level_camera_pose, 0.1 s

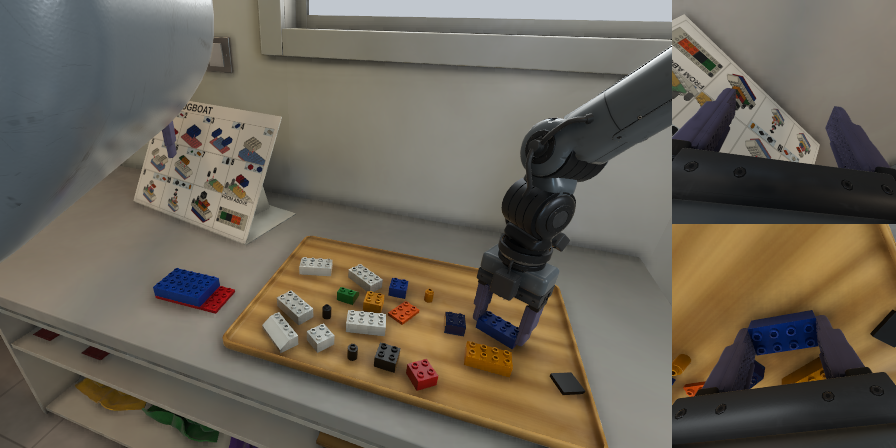R 278 420 452, 0 100 0, 66 0 -75, 62. L -392 242 752, 0 100 0, -99 0 -11, 94. Base. Camera 451, 1 47 88, 100 -2 0
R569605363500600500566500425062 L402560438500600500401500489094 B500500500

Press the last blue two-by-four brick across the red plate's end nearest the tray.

R569601363500600500566500425049
